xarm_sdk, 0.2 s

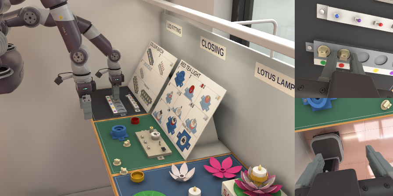R 370 -283 160, 1 -1 -100, 0 -100 1, 94. L 577 125 35, -1 0 -100, -3 -100 0, 30. Base. Camera 236 -1475 700, 28 88 -39, 95 -31 -2
right.set_servo_cartesian([369.6, -283.2, 160.2, 179.7, -0.5, 0.1])
right.set_gripper_position(850)
left.set_servo_cartesian([577.1, 124.9, 35.1, -179.9, 0.7, -1.8])
left.set_gripper_position(270)
base.move(0.0, 0.0, 0.0)

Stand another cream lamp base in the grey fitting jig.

right.set_servo_cartesian([367.9, -279.4, 160.3, 179.8, -0.4, 0.1])
left.set_servo_cartesian([576.3, 125.1, 65.5, -179.9, 0.8, -1.8])
